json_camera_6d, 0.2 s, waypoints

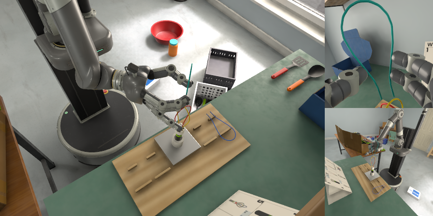R 60 -44 621, 98 20 -10, -22 94 -28, 34, tips 0 -30 175, 30 27 178, 0 28 178, -30 98 175. Base. Camera 841, 2 -56 -83
{"arm": {"position": [0.060, -0.044, 0.621], "rotation": [-0.035, -0.289, -0.957, -0.219, 0.936, -0.275], "gripper": 0.034, "thumb": [0.000, -0.030, 0.175], "index": [0.030, 0.027, 0.178], "middle": [0.000, 0.028, 0.178], "ring": [-0.030, 0.098, 0.175]}, "base": [0.000, 0.000, 0.000]}

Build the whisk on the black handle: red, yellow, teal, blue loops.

{"arm": {"position": [0.060, -0.042, 0.625], "rotation": [-0.031, -0.284, -0.958, -0.229, 0.935, -0.270], "gripper": 0.020, "thumb": [0.000, -0.023, 0.173], "index": [0.030, 0.022, 0.176], "middle": [0.000, 0.023, 0.176], "ring": [-0.030, 0.098, 0.176]}, "base": [0.000, 0.000, 0.000]}
